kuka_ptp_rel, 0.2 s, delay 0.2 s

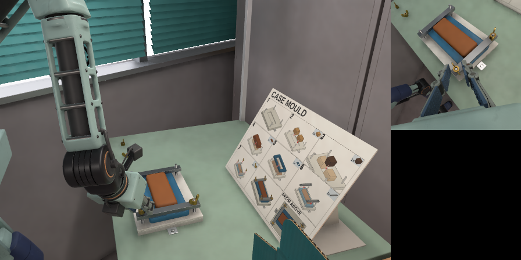R joints 17 42 -24 128 -102 -55 -167, 403 -77 72, 32 53 -79, 86 -50 1, 31. Torso joints 394. Base. Camera 341 -709 568, 28 86 -42, 95 -31 -1

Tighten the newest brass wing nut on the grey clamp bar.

PTP_REL {A1 -7.55, A2 -3.63, A3 -2.56, A4 0.46, A5 -5.42, A6 6.80, A7 10.16}
